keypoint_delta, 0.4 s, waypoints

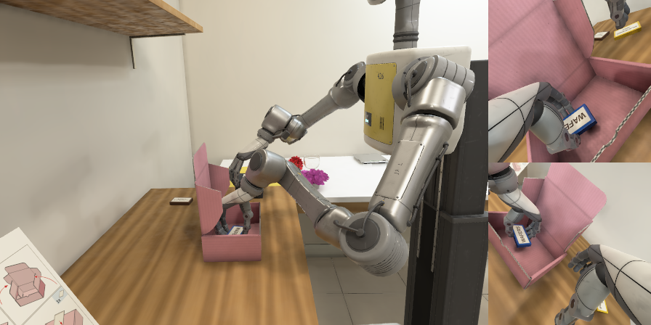R 7 357 1139, 0 100 0, -96 0 -27, 90, tips 10 -2 134, 25 104 135, 6 104 135, -11 104 131. L -48 442 922, 1 100 -1, 95 -2 -31, 39, tips 14 -21 134, 25 -77 135, 6 -77 135, -11 -77 131. Base. Camera 489, -1 25 97, 100 5 0

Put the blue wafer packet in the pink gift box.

R500500500505500501496500498t500500500m500500500 L501527498502500499493499502t500501500i500499500m500499500r500499500 B500500500
